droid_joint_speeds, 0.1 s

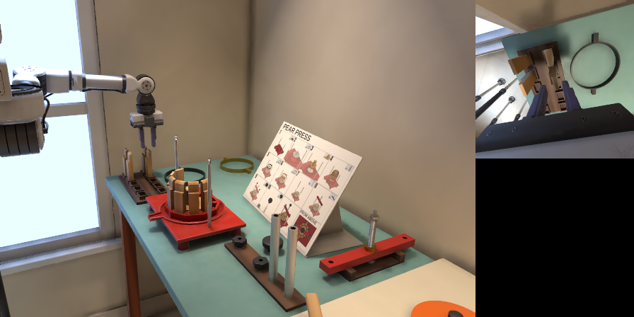R joints -86 102 95 94 79 85 -96, 663 343 912, 1 1 -100, 100 -3 0, 30. Torso joints 609. Base. Camera 228 -1065 1349, 48 82 -32, 87 -50 2

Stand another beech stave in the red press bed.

[0.00, 0.00, 0.00, 0.00, 0.00, 0.00, 0.00, 0.73, 0.000, 0.000, 0.000, 0.00]
